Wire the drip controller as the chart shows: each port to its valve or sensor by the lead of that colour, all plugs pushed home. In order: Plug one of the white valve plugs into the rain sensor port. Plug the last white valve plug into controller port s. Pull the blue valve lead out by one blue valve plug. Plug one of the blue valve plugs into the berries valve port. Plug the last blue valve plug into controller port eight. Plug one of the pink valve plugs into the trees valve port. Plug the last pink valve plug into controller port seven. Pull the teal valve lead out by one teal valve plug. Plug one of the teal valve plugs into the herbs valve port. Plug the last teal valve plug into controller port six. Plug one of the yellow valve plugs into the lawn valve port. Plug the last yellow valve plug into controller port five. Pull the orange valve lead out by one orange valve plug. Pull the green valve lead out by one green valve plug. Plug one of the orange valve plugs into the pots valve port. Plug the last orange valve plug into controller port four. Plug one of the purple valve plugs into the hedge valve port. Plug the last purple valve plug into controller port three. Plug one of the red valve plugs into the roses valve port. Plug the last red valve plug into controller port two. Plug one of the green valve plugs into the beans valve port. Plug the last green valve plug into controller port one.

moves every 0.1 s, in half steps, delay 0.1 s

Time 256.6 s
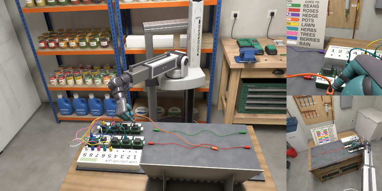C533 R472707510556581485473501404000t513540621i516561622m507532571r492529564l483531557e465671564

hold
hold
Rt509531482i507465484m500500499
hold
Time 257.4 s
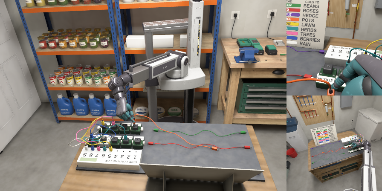C533 R473707510556581485473501404000t511541620i516561622m507532570r492529564l483531557e465671564

hold
R503502497506500498500
R502504495514500497500
R502506495514500497500
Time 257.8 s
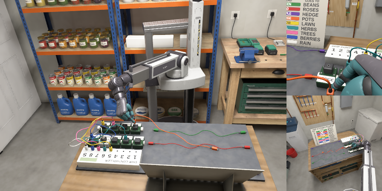C533 R473707510557581486473502404000t513540621i516561622m507532570r492529564l483531557e465671563

R503504497509500497500
R501504497
R499506498
R499508498
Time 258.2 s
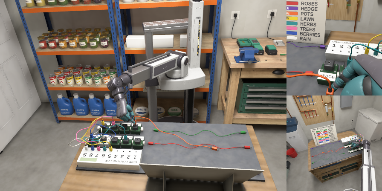C533 R473708510558581492473510404000t515540621i516561622m507532570r492529564l483531557e465670560

R502508499
R502508499
R501508497
R501508497
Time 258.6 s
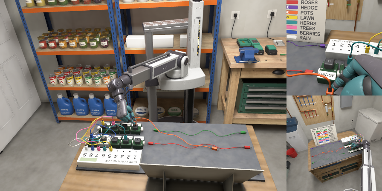C533 R473710510558581492473510404000t515540621i516561622m507532570r492529564l483531557e465672561

R501510497
hold
hold
hold
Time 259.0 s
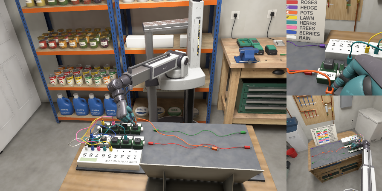C533 R473710510558581491473509404000t517540621i516561622m507532570r492529564l483531557e464672560

hold
R502500499
R502494499
R502492499
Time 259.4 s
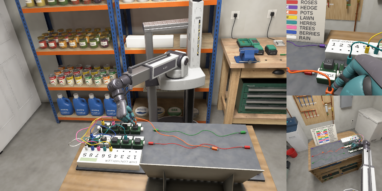C533 R473710510558581492473509404000t517540621i516561622m507532570r492529564l483531557e464672560

R502488499
R502488499
R499490498
R499494498
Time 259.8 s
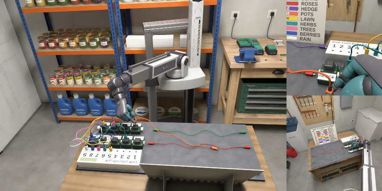C533 R473708510558581492473510404000t517540621i516561622m507532570r492529564l483531557e465670561

hold
hold
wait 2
Rt503532481
hold
